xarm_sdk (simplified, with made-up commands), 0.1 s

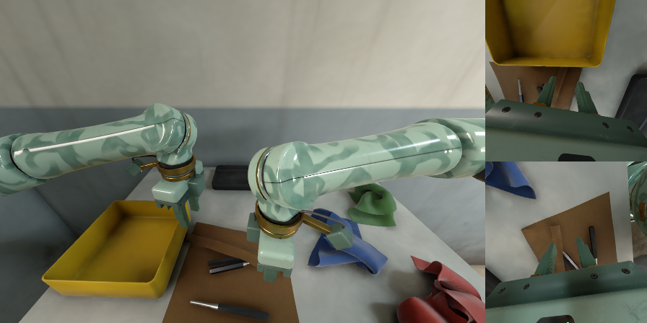R 390 -54 914, 0 0 -100, -98 18 0, 39. L 488 126 936, 0 0 -100, 97 -24 0, 38. Base. Head 0 32. Camera 225 0 1244, 85 0 -52, 0 -100 0
right.set_servo_cartesian([390.3, -53.6, 914.4, -180.0, -0.1, -100.6])
right.set_gripper_position(298)
left.set_servo_cartesian([488.0, 126.4, 935.5, -179.8, 0.0, 76.3])
left.set_gripper_position(292)
base.move(0.0, 0.0, 0.0)
head.move(0.0, 31.6)

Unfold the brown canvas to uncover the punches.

right.set_servo_cartesian([403.0, -64.6, 896.9, -180.0, -0.1, -104.6])
left.set_servo_cartesian([481.6, 118.4, 906.9, -179.8, 0.0, 75.8])
base.move(0.0, 0.1, 0.0)
head.move(-0.1, 31.6)
